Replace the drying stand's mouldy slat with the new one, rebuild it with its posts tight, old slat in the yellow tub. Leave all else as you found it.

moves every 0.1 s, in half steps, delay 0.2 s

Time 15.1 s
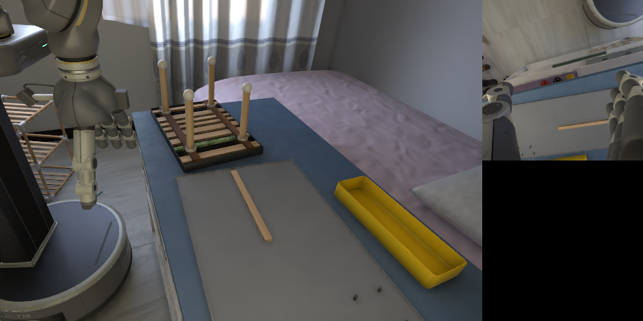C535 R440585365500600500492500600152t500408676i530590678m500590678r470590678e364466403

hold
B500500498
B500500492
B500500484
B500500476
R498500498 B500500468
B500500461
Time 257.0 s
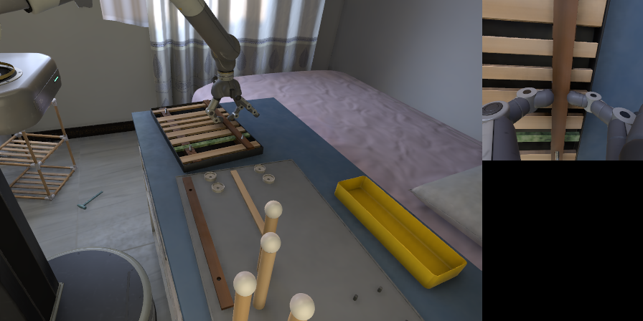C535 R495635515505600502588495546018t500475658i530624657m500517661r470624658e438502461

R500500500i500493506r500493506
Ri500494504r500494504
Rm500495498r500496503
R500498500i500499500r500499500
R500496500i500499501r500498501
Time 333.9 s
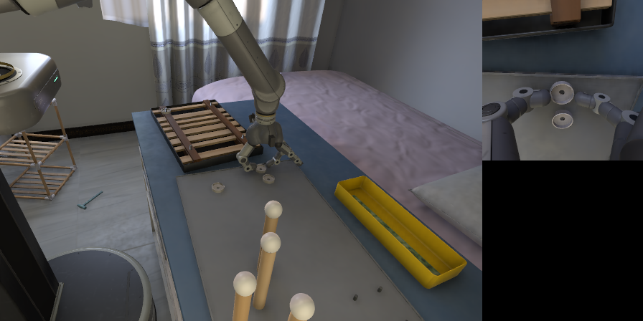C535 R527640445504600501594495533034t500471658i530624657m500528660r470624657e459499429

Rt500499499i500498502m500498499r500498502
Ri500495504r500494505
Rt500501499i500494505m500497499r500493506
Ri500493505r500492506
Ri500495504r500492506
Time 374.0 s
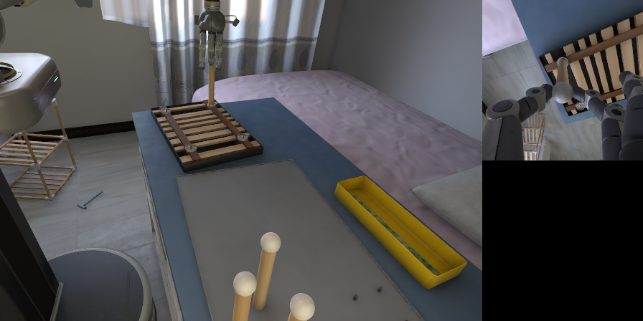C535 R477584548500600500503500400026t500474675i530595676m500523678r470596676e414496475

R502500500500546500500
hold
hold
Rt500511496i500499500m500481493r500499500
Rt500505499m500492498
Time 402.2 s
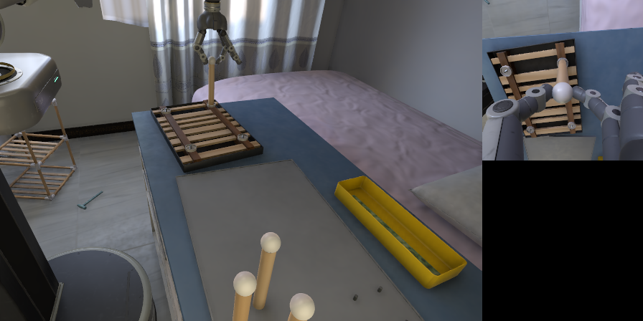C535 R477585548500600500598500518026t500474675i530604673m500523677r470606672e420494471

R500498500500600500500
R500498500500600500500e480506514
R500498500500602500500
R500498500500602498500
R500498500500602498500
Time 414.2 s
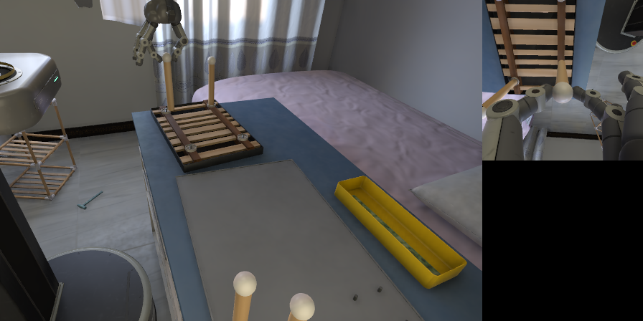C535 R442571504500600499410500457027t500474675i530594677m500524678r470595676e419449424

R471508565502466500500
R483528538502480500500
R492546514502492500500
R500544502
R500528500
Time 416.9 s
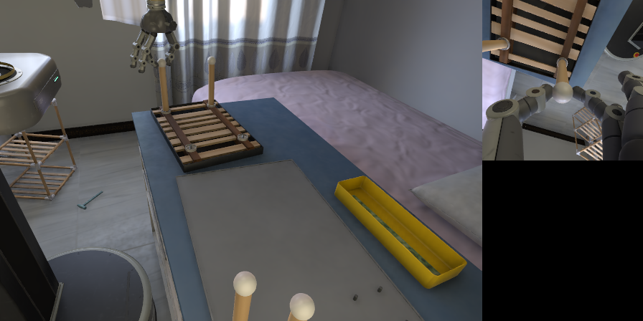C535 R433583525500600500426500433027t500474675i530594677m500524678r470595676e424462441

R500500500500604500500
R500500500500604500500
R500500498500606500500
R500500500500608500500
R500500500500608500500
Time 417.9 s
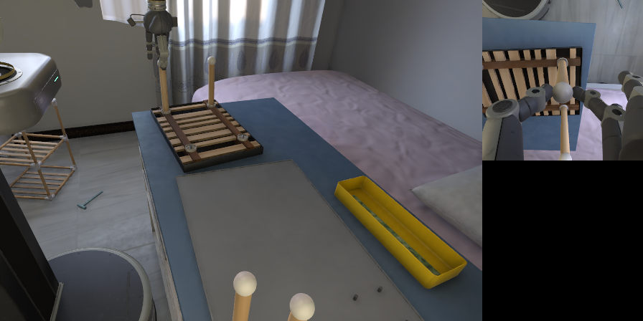C535 R433583526500600500472500596026t500474675i530594677m500524678r470595676e410458448

R498500500500608498500e464498515
R498500500500608500500
R500500500500608500500
R500500500500608500500
R498500500500608500500
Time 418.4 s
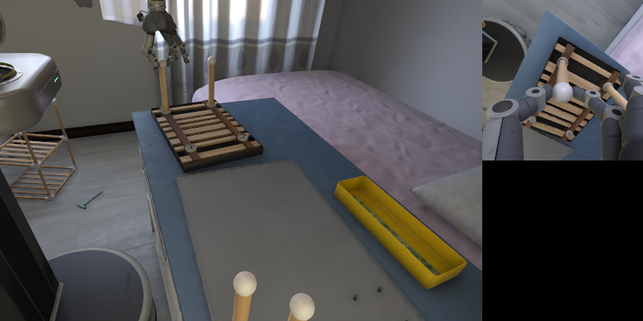C535 R433583526500600500561500579027t500474675i530594677m500524678r470595676e401457451

R498500500500608500500
R500500500500608500500
R500500500500608500500
R500500500500608500500
R500502500500608500500e460510521
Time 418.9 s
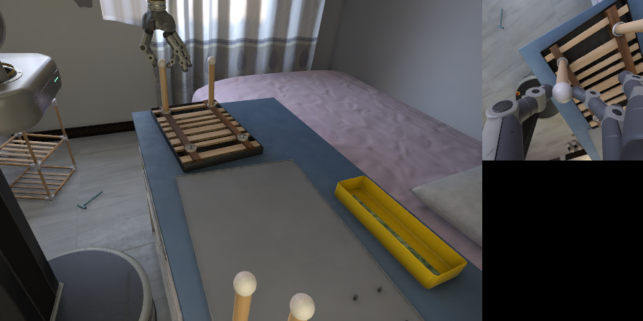C535 R433583525500600500597500477027t500474675i530594677m500524678r470595676e393458455

R500502500500608500500
R500500500500608500500
R500500500500606500500
R500500500500570500500
R500500500500526500500
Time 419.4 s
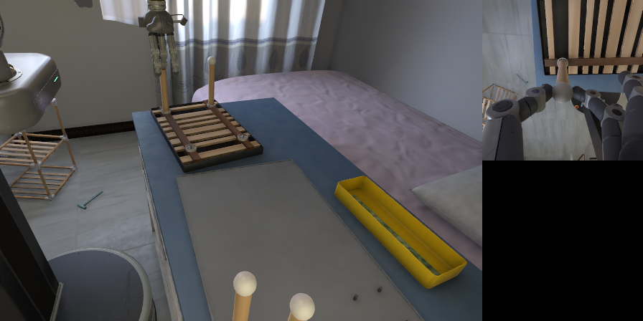C535 R433584525500600500530500404027t500474675i530594677m500524678r470595676e383460460

hold
hold
Rt500508498m500486496
Rt500501500m500498500
Rt500499500m500501500
R500502500500492500500t500498500m500502500
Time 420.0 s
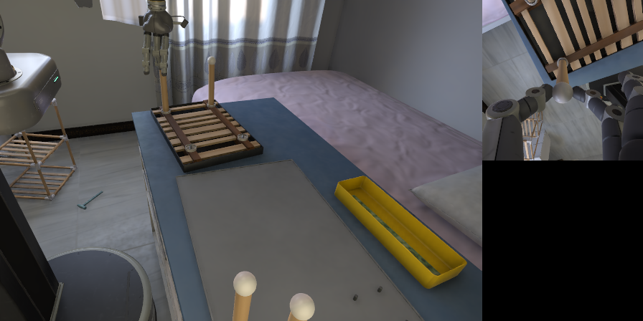C535 R433584525500600500498500400027t500473675i530594677m500524678r470595676e380461461

R500502500500454500500t500497500m500503500
R500500500500414500500t500495500i500506497m500505500r500505497
R502498498500396500500i500517491r500515492
R500498500500392500500i500523486r500517490
R500500500500392500500r500520487
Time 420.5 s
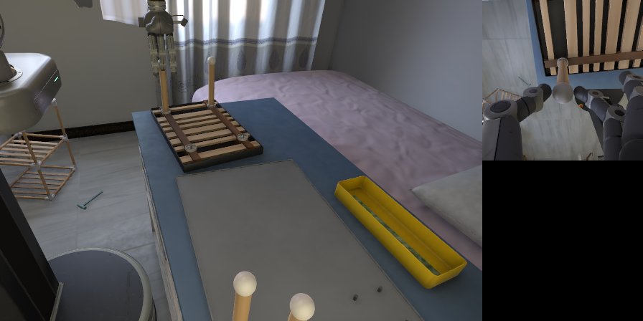C535 R433584526500600500532500405035t500470676i530595676m500528678r470596675e383460460

R500500500500392500500i500513490r500515489
R500500498500392502500i500509493r500509493
R500500500500392502500r500505496
R500500500500392500500
R500498500500392500500i500501499r500502498
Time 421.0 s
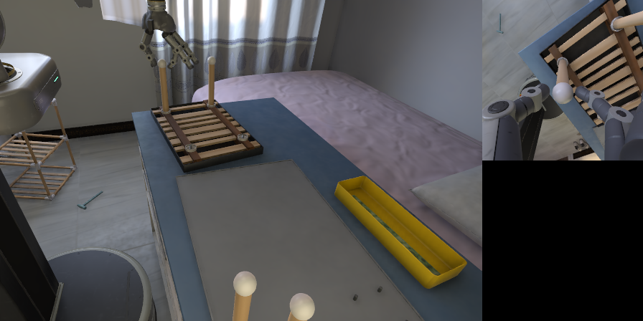C535 R433584525500600500600500490040t500467676i530623658m500531678r470622659e393458455

R500498498500392502500
R500500498500392502500
R500500500500392500500
R500500500500394500500i500502498
R500500500500394500500
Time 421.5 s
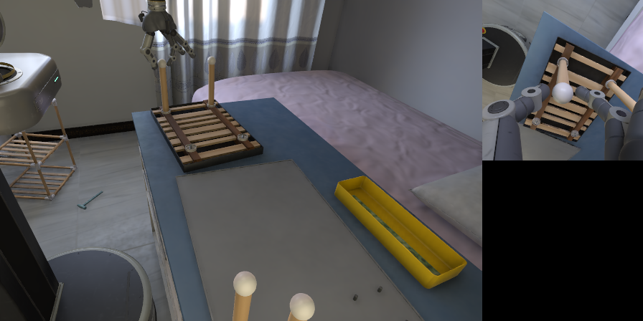C535 R433584525500600500566500575040t500467676i530623658m500531678r470624657e402457451

R500500498500392500500
R500500498500392502500
R500500500500392502500
R500500500500392500500
R500500500500392500500
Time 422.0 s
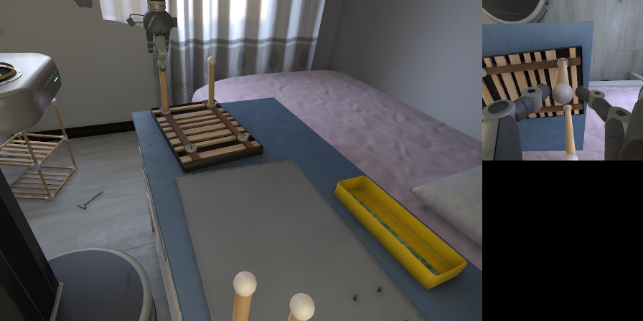C535 R433584525500600500469500595040t500467676i530623659m500531678r470624657e410458448

R500500500500392500500
R502500500500394500500e522506492
R500500500500396500500
R498500500500402500500
R500500498500436500500
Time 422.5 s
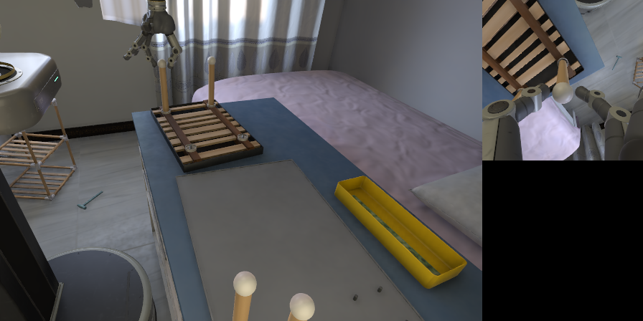C535 R433584526500600500401500511040t500467676i530623659m500531678r470624657e418460445

hold
R500500500500498500500
hold
Rt500503500i500502498m500496500
R500498500500500500500t500505500m500494500
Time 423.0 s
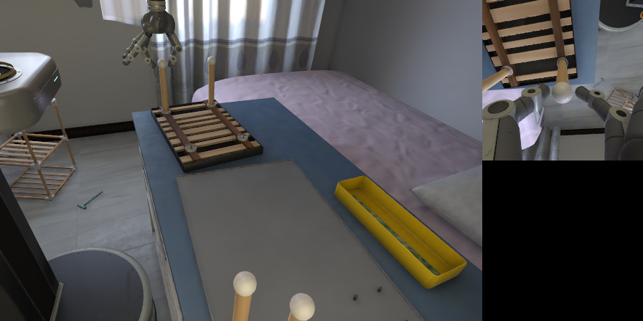C535 R433584526500600500404500473040t500467676i530623659m500531678r470624657e421461443

R500496500
Rt500504500m500494500
Rt500504500m500494499
Rt500501500m500496499
R500500500500506500500t500505498i500500499m500490496r500498502
R500500500500540500500t500510497i500496503m500484494r500495505
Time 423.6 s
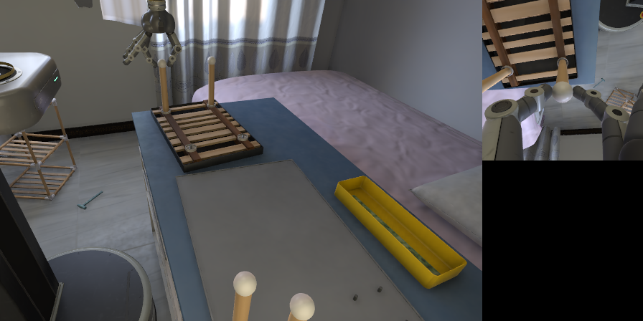C535 R433583526500600500404500473031t500471676i530622659m500525679r470624657e421461443

R500500500500580500500t500511496i500493506m500482493r500492506
R500498500500602500500t500511497i500494505m500482494r500492506
R500498500500608500500i500495503r500492506
R500498498500608500500i500496503r500492505
R500498498500608500500i500498501r500492505
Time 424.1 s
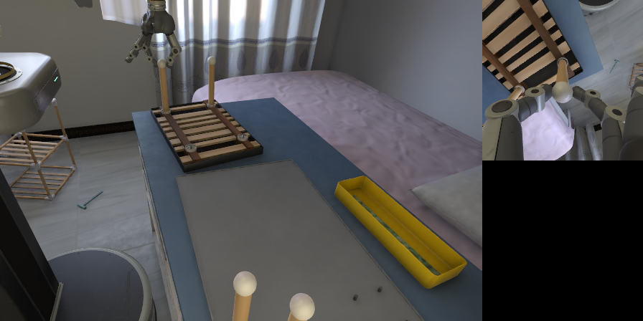C535 R433583526500600500403500524028t500473675i530614666m500524678r470617663e417460445

R500498500500608500500r500492505
R500498500500608500500r500493504
R498500498500608500500i500496502r500493504
R498500498500608500500i500494503r500493504
R498498500500608500500i500494503r500494503
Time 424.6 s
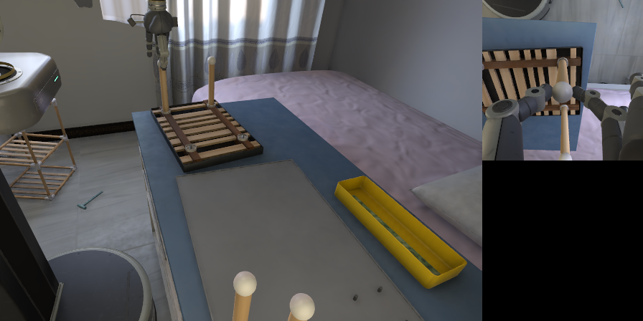C535 R433583526500600500472500596027t500473676i530608670m500523678r470605670e410458448

R498498500500608500500i500494503r500494503
R498500500500608500500i500494503
R498500500500608500500
R498498500500608498500i500495502r500498501
R498498502500608498500e460502515
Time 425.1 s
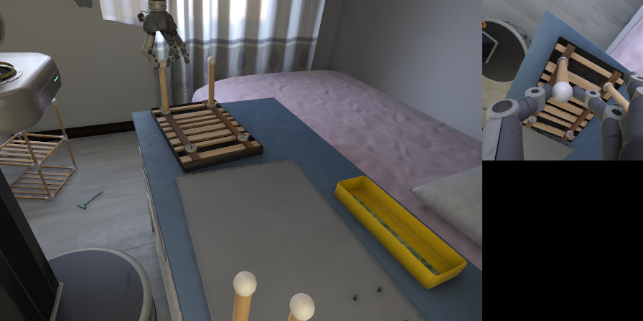C535 R433584526500600499561501579027t500473676i530601674m500523678r470597675e402457452

R498500502500608500500
R498500502500608500500
R500500502500608498500
R500500502500608498500
R500500502500608498500
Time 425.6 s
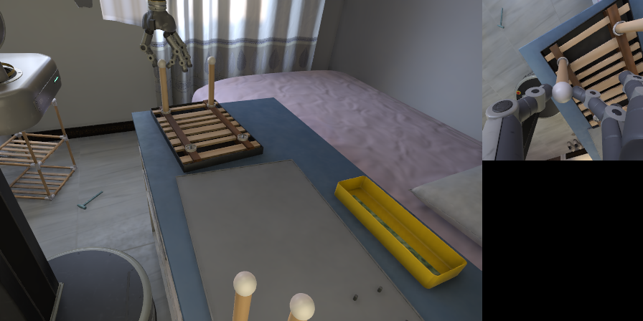C535 R433584525499600499597501477027t500473676i530595676m500524678r470595676e393458456

R500500502500608500500
R500500502500608500500
R500500502500608498500
R500500500500608498500
R502500500500606500500
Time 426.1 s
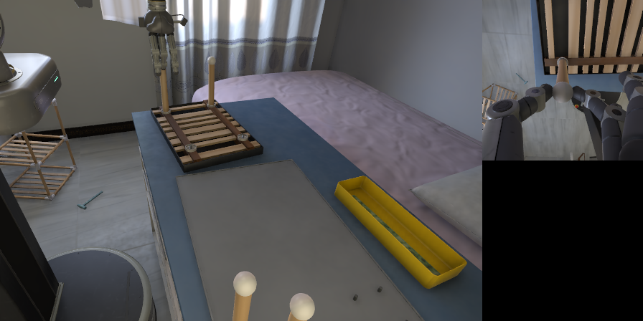C535 R433584525499600500529500404027t500473675i530595676m500524678r470595676e384460460

R502500500500570500500
R502498500500526500500
hold
hold
Rt500509497m500484495
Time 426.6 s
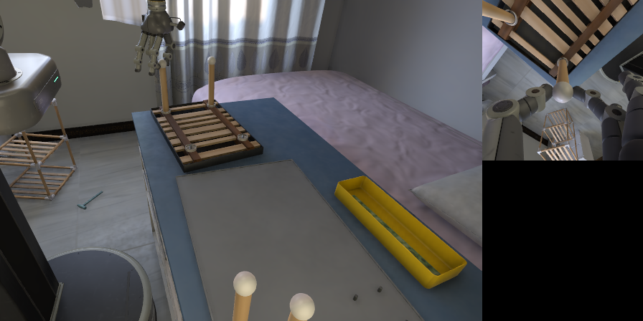C535 R433584526500600500458500409027t500473676i530595676m500524678r470595676e376463463

Rt500504499m500493498
Rt500499500m500501500
R500500500500492498500t500498500m500502500
R500500500500454500500t500497500m500502500
R500500498498412500500t500496500m500503500
R504500498500394500500t500496500i500512494m500505499r500512494
R500500500500390500500i500520489m500504499r500517491
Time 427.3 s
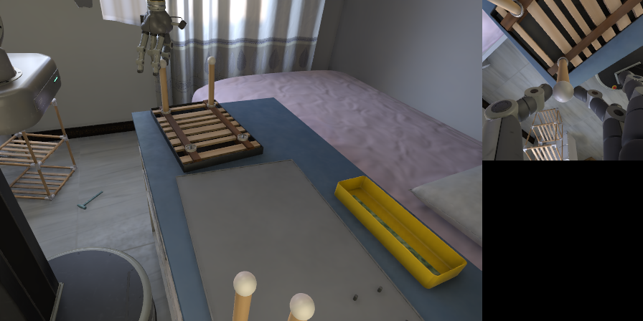C535 R433584526500600500480500402033t500471676i530595676m500528679r470595676e378462462

R498500500500392500500t500498500i500520488m500502500r500517490
R500500500500392500500i500516489r500516489
R500500498500392502500t500499500i500511491r500513491
R500498498500392502500i500507494r500510492
R500498500500392500500
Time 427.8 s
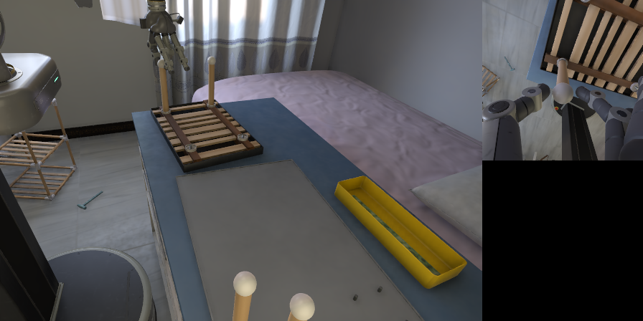C535 R433584526501600500568499426041t500468676i530617664m500532678r470614665e388459458

R500500500500392500500i500502498
R500500500500392502500r500502499
R500500498500392502500i500501499
R500500498500394500500
R500500500500394500500
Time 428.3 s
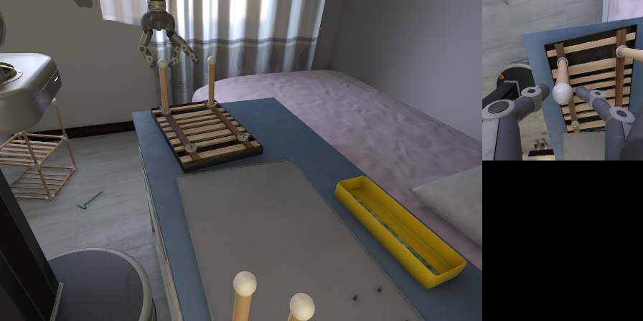C535 R433584526500600500595500532041t500467676i530624657m500532678r470625657e397458454

R500498500500392502500
R500500498500392502500
R500500498500392500500e522502490
R500500500500392500500
R498500500500392500500
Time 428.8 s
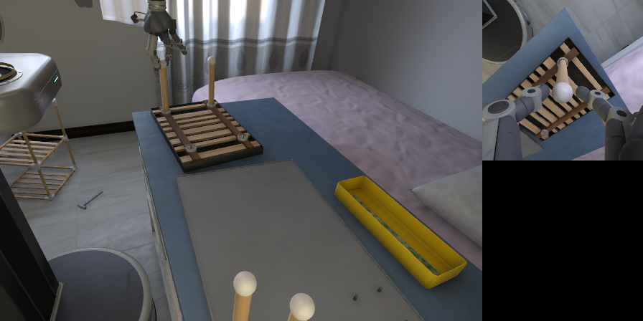C535 R433584526500600500520500598041t500467676i530624657m500532678r470625657e406458450

R502500500500392500500
R500500500500394500500
R500500500500394502500
R500500500500392500500
R502500500500392500500
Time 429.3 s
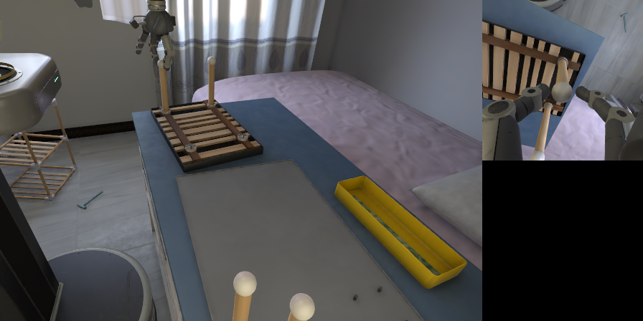C535 R433584526500600500426500567041t500467676i530624657m500532678r470625657e413459446

R500500498500394500500
R500500500500402500500
R500500500500438500500
R498500500500478500500
hold
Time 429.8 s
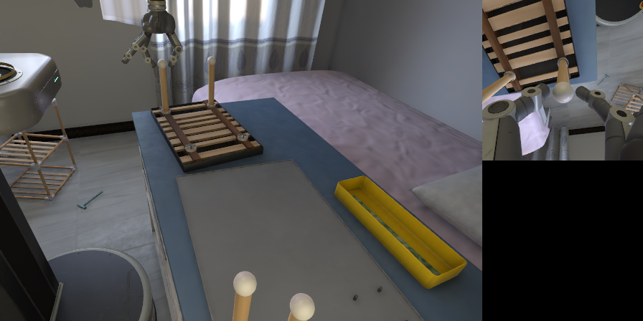C535 R433584526500600500401500483041t500467676i530624657m500532678r470625657e421461443

hold
Rt500503500m500496500
Rt500505500m500494500
R500498500m500494500
Rt500505500m500494500
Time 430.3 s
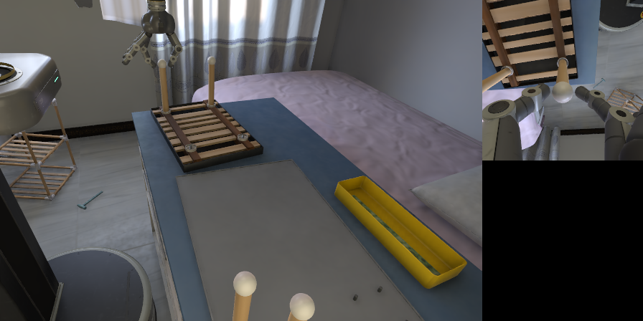C535 R433584526500600500404500473038t500468676i530624657m500530678r470625657e422461443

Rt500505500m500494500
R500500498500508500500t500501500m500496499
R500500498500544500500t500505498i500496503m500490496r500496503
R500500500500584500500t500509497i500493506m500483494r500493506
R500500500500602500500t500512496i500492506m500482493r500493506
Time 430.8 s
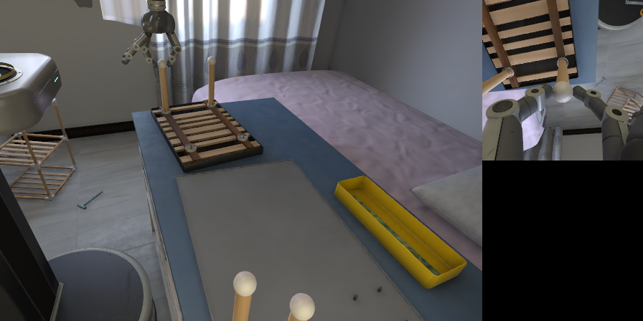C535 R433583526500600500402500480030t500472676i530624657m500525679r470625657e421461443

R502498498500606500500t500512496i500492506m500482493r500492506
R500498498500608500500i500492506r500492506
R500498500500610500500i500492505r500492506
R500498500500608500500i500492505m500482494r500492505
R498498498500608500500i500492505r500492505
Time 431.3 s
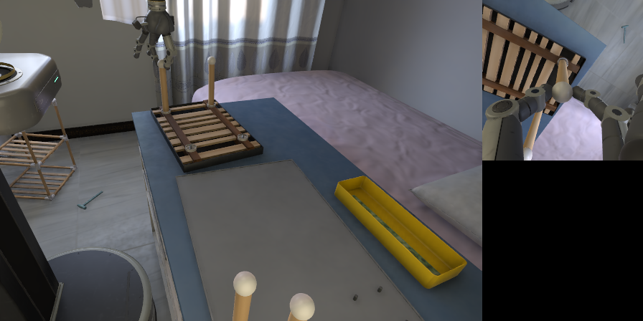C535 R433584526500600500422500563028t500473675i530614665m500524678r470614665e415459446

R498498498500608500500i500492505r500492504
R498498500500608500500i500492504r500492504e464494515
R498498500500608500500i500491504r500493504
R498498500500608500500i500493503r500493503
R498498500500608500500
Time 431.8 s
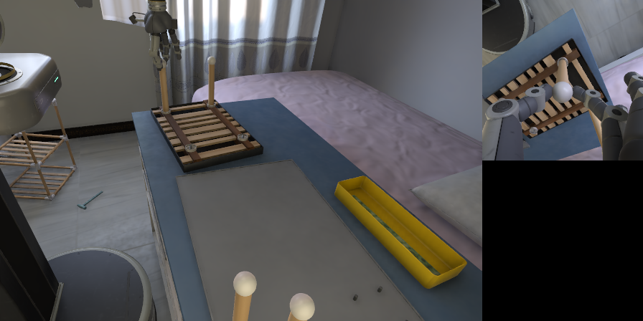C535 R433584526500600500516500599028t500473676i530601673m500524678r470602673e406458449

R498498500500608500500
R498498500500608500500
R498498502500608500500
R498500502500608500500
R498498502500608500500
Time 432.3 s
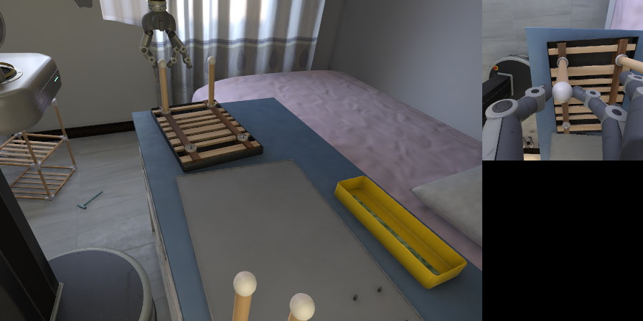C535 R433584525500600500597500526028t500473676i530595676m500524678r470595676e398457453

R498498502500608500500
R500500502500608500500
R500500502500608500500
R500498502498608500500
R500498502498608498500
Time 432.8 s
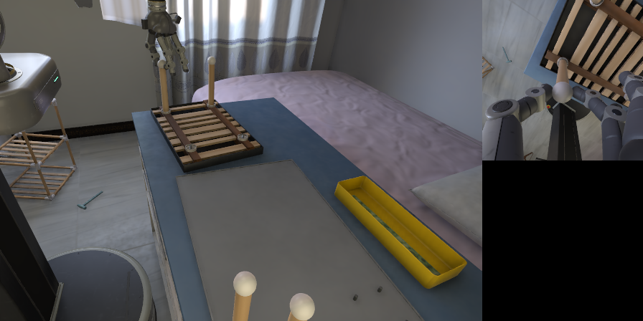C535 R433584525499600500578501438028t500473675i530595676m500524678r470595676e389458457

R500500502500608498500
R500500500500608500500
R502498500500602500500
R502500500500566498500
R500498500500524498500
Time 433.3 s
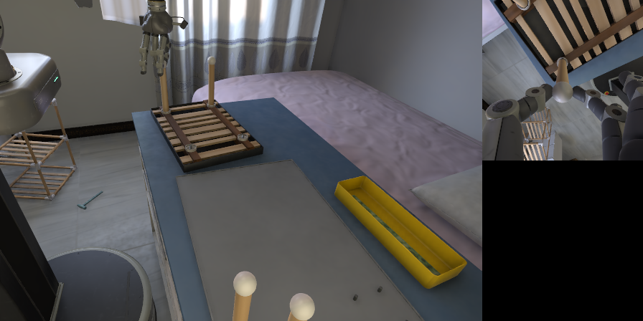C535 R433584526499600500476500403028t500473675i530595676m500524678r470595676e380461462

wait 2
Rt500506498m500489497
Rt500501500m500499500
Rt500499500m500501500
R502500500500492500500t500497500m500502500
R500500500500454500500t500496500m500503500
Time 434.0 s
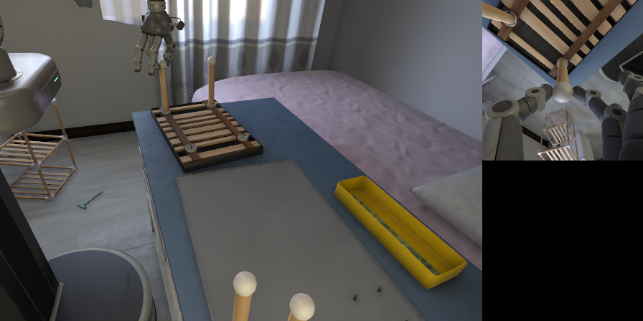C535 R433584526500600500457500410029t500473676i530595676m500525679r470595676e376463463

R500500498500412500500t500495500i500507497m500505499r500507497
R502500498500394502500t500497500i500518490r500516491
R500500498500392502500t500498500i500520489r500517491
R500500500502392500500i500519488m500501500r500516490
R500500500500392500500i500512491r500513490
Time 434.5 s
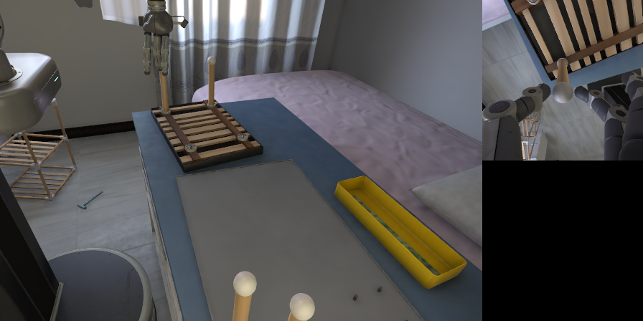C535 R433584526500600499512499401039t500468676i530602672m500531678r470602673e382461461

R500498498500392500500i500508494r500511491
R500498500500392502500i500504496
R500500500500392502500m500499500
R500500500500392500500i500505496r500502499
R500500500500392500500i500503497
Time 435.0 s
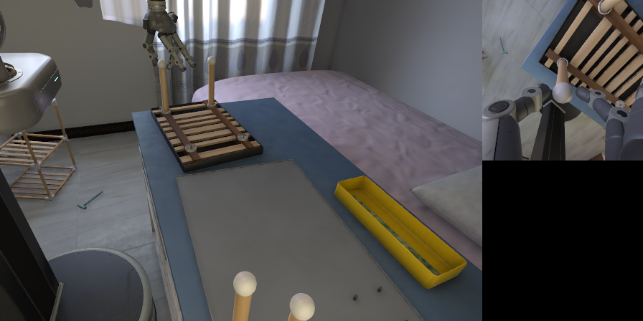C535 R433584526500600500587500451041t500467676i530620661m500532678r470622659e392458456

R500500498500392500500i500504497
R500500498500394502500e524498489
R500498500500394502500
R500500500500392500500
R500500498500392500500
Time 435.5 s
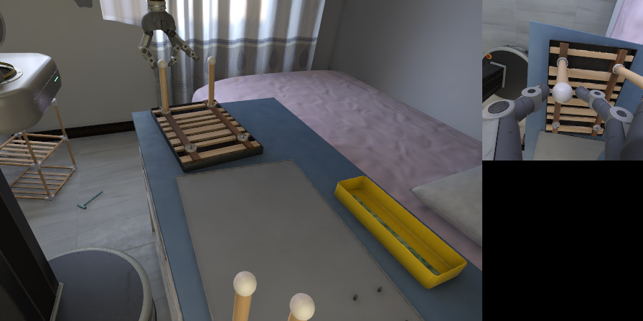C535 R433584526500600500581500559040t500467676i530625656m500531678r470625657e400457452

R500500498500392500500
R500500500500392500500
R500500500500392502500
R500500500500392502500
R500500500500392500500
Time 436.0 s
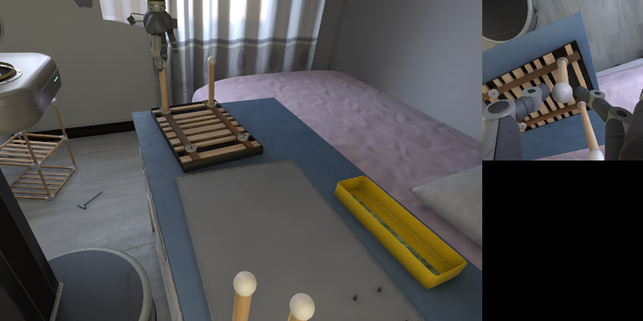C535 R433584526500600500489500599040t500467676i530624658m500531678r470625657e408458449

R500500500500394500500
R500500500500394500500
R502500498500392500500
R500500498500394500500
R500500500500402500500
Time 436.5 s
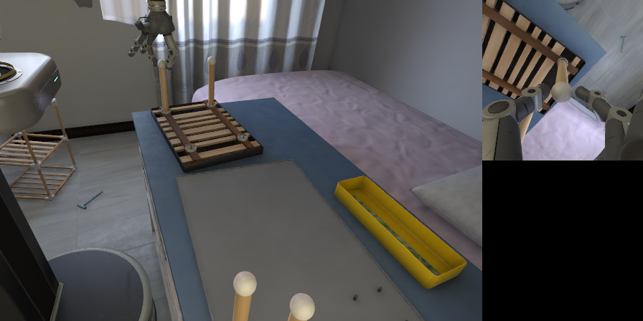C535 R433584526500600500409500542040t500467676i530624658m500531678r470625657e417460445

R500500500500438500500
R500500500500478500500
hold
hold
Rt500505500m500495500
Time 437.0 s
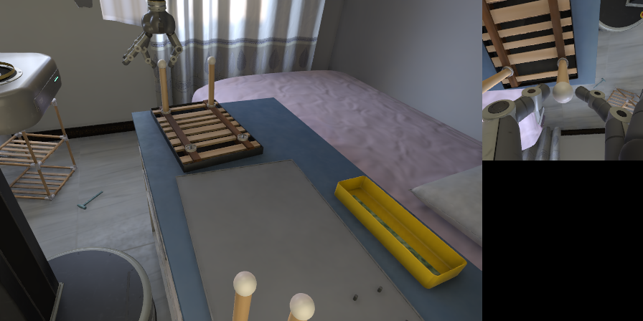C535 R433584526500600500404500474040t500467676i530624658m500531678r470625657e422462443

R500500500500500500500
Rt500505500m500495500
Rt500505500m500495500
Rt500505500m500495500
R500498500500508500500t500502499m500497499
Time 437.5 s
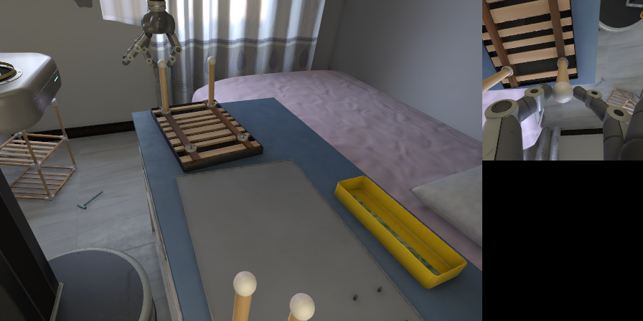C535 R433584526500600500404500473031t500471676i530624658m500526678r470625657e422462443

R500500500500546500500t500505498i500498501m500491497r500498502
R498500498500584500500t500510496i500494505m500484494r500494505
R498498498500602500500t500511496i500491507m500483494r500492507
R500498500500606500500t500512496i500493505m500483494r500492506
R500498500500608500500i500495503r500492506
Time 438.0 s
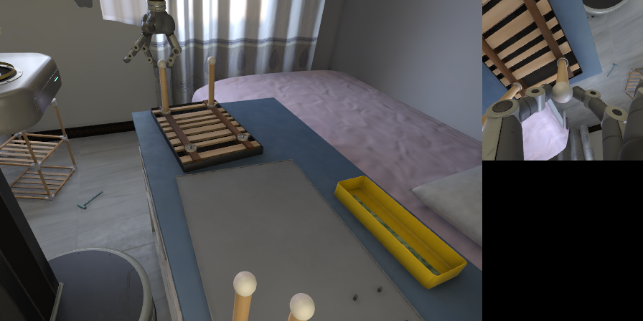C535 R433584526500600500401500517027t500473675i530617664m500524678r470621660e420461444

R498498498500608500500i500499501r500492506
R498498500500608500500i500501499r500492505
R498498500500608500500r500492505
R498498500500608500500e462492513
R498498500500608500500r500494503
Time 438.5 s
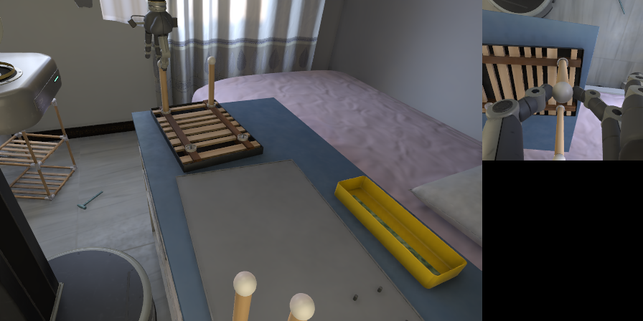C535 R433584526500600500464500593027t500473675i530606672m500523678r470608670e412459447

R498498500500608500500
R498498500500608500500i500505497r500495503
R498498500500608498500r500495502
R498498502500608498500
R498498502500610500500
